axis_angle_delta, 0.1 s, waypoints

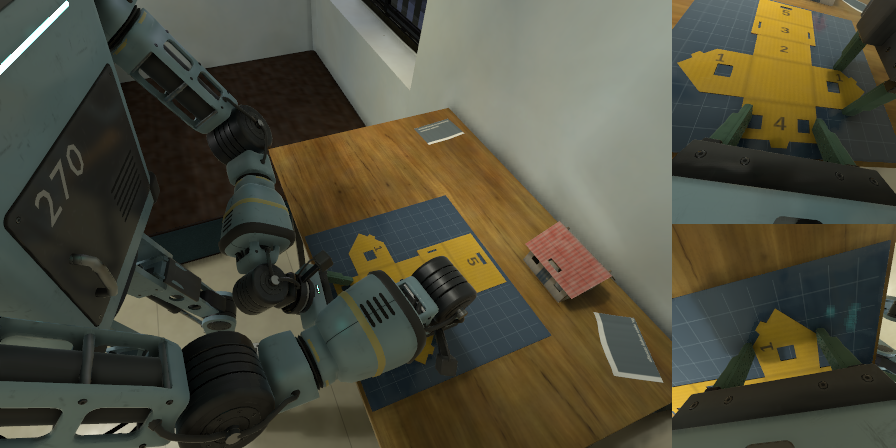R 527 -107 765, 0 1 -100, -96 -30 0, 86. L 417 -27 770, 77 14 -63, 19 -98 0, 84. Base. Camera 363 -324 1416, 4 61 -79, 100 -6 1

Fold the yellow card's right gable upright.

right position: 0.0 0.1 1.0; rotation: 0.46 -0.73 -0.50 0.6; gripper: 8.4
left position: 0.0 0.3 -0.6; rotation: 0.64 0.76 -0.14 1.6
base: 0.0 0.0 0.0
